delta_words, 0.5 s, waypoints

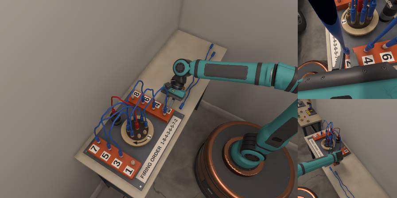R 105 915 527, -34 76 -56, -86 -1 51, 15. Camera 1014, 2 84 54, 100 -2 0

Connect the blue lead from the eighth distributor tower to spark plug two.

R left 1 down 17 near 2 tipaway 0 close 15
